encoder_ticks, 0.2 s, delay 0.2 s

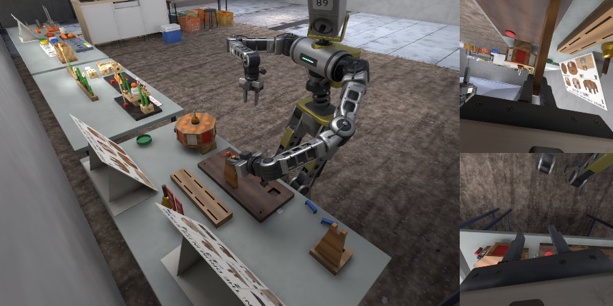R joints 88 38 -87 123 90 -92 52, 343 -104 210, 0 0 -100, -54 84 0, 50. L joints 62 39 -61 43 135 -73 -92, 601 231 174, 23 -88 -41, 97 26 0, 14. Torso joints 442. Base. Camera 906 890 800, -32 -71 -63, -91 42 -1
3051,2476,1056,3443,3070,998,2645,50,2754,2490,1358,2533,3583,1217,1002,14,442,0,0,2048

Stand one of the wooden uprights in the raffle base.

3051,2476,1056,3443,3069,998,2645,50,2758,2488,1349,2545,3568,1230,1019,0,442,0,0,2048
